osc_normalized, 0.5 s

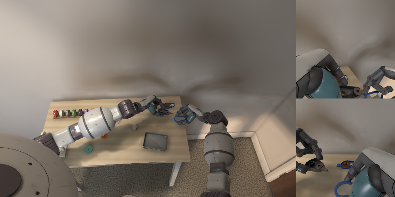R 712 -230 48, -28 66 -70, 92 39 0, 18, tips 24 29 153, 22 87 155, 8 46 85. L 705 -116 107, 6 -70 -71, -100 -7 -1, 19, tips 22 -30 153, 23 -84 155, 9 -55 81. Base. Camera 45 -230 1171, 56 17 -82, 27 -96 -1

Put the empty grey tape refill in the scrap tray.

[0.000, 0.000, 0.000, 0.000, 0.000, 0.000, 0.95, 0.000, 0.000, 0.000, 0.000, 0.000, 0.000, 0.000, 0.000, 0.000, -0.769, 0.117, -0.072, 0.000, -0.001, -0.567, 0.94, 0.000, 0.000, 0.000, 0.000, 0.000, 0.000, 0.000, 0.000, 0.000, 0.000, 0.000, 0.000]
